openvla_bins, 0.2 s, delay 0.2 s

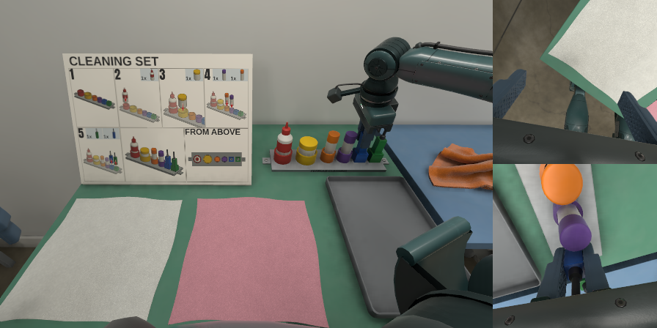R 295 -61 600, 16 64 75, -1 -76 65, 19. L -359 106 287, 0 74 67, 91 -28 32, 110. Base. Head -25 42. Camera 435, 0 -74 -67

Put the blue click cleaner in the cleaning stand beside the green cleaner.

130 129 133 119 122 135 21 128 128 128 128 128 128 255 128 128 128 128 128
